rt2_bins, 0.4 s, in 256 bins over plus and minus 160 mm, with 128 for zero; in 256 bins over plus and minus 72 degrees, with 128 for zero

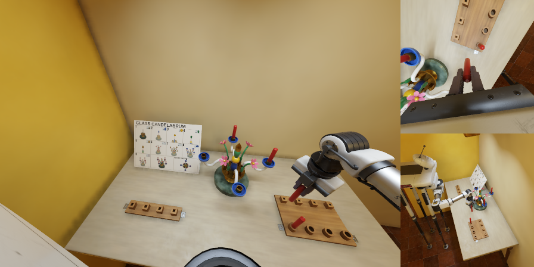R 616 -206 1036, 6 -2 -100, -69 -72 -3, 17. Base. Camera 250 32 1484, 73 29 -62, 37 -93 0

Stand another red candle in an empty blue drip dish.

0 114 209 158 129 130 128 255 128 128 128
